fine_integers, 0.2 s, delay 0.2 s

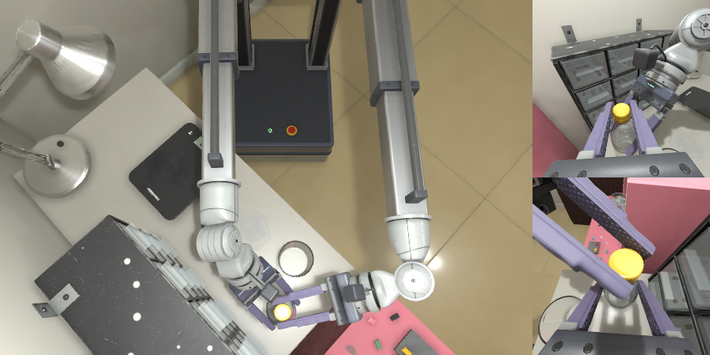R 944 -31 130, 50 47 -73, 68 -73 0, 58. L 941 -36 218, 22 -90 -36, -97 -24 0, 30. Camera 903 -61 974, -28 0 -96, 0 100 0
94450,-3120,13036,-25092,-9824,-9866,5830,94136,-3554,21806,16846,-13215,11553,3043

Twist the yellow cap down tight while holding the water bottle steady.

94499,-3074,13075,-25088,-9837,-9858,4700,94118,-3573,21720,16185,-13745,11090,4143
